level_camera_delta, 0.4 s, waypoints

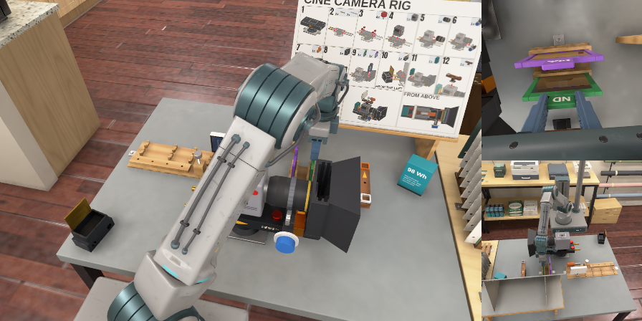R 188 653 688, 0 100 0, 24 0 97, 36. Base. Camera 795, -2 71 71, 100 2 0

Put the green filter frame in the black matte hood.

R500494500500500500464 B500500500
